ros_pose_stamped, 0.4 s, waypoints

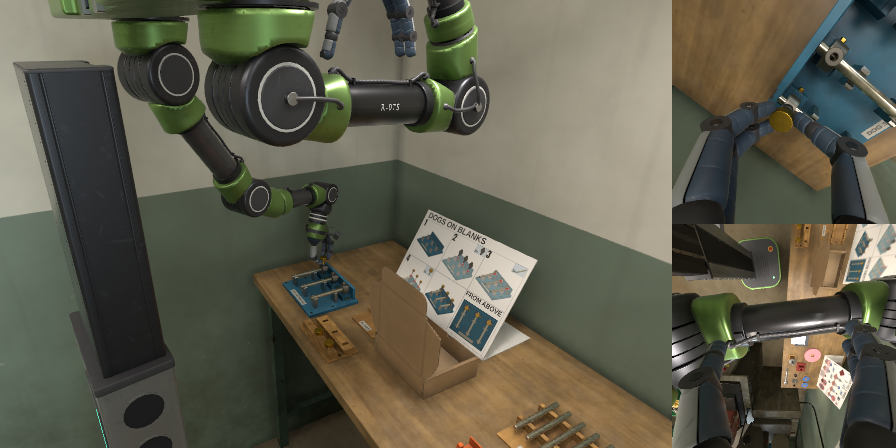R 261 -218 1630, 0 0 -100, 100 0 0, 126, tips 0 -75 146, 12 74 147, -12 74 147. L 585 372 940, 23 9 -97, -90 -36 -24, 16, tips 0 17 145, 12 -17 146, -12 -16 146. Base. Camera -189 -737 1642, 55 74 -39, 80 -60 0
right_pose: {position: {x: 0.2609, y: -0.2185, z: 1.6304}, orientation: {x: 0.707, y: 0.707, z: 0.001, w: 0.000}}
right_gripper: {position: 0.1261}
right_thumb: {thumb_x: 0.0000, thumb_y: -0.0748, thumb_z: 0.1456}
right_index: {index_x: 0.0115, index_y: 0.0736, index_z: 0.1467}
right_middle: {middle_x: -0.0115, middle_y: 0.0736, middle_z: 0.1467}
left_pose: {position: {x: 0.5855, y: 0.3719, z: 0.9402}, orientation: {x: -0.822, y: 0.556, z: -0.071, w: 0.101}}
left_gripper: {position: 0.0164}
left_thumb: {thumb_x: 0.0000, thumb_y: 0.0172, thumb_z: 0.1446}
left_index: {index_x: 0.0115, index_y: -0.0168, index_z: 0.1459}
left_middle: {middle_x: -0.0115, middle_y: -0.0157, middle_z: 0.1462}
base: {forward: 0.0000, left: 0.0000, turn_left: 0.000}

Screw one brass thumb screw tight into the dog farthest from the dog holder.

right_pose: {position: {x: 0.2609, y: -0.2184, z: 1.6304}, orientation: {x: 0.707, y: 0.707, z: 0.001, w: 0.000}}
left_pose: {position: {x: 0.5861, y: 0.3743, z: 0.9409}, orientation: {x: -0.417, y: 0.901, z: -0.110, w: 0.049}}
left_gripper: {position: 0.0014}
left_thumb: {thumb_x: 0.0000, thumb_y: 0.0044, thumb_z: 0.1397}
left_index: {index_x: 0.0115, index_y: -0.0078, index_z: 0.1430}
left_middle: {middle_x: -0.0115, middle_y: -0.0072, middle_z: 0.1432}
base: {forward: 0.0001, left: -0.0001, turn_left: 0.000}
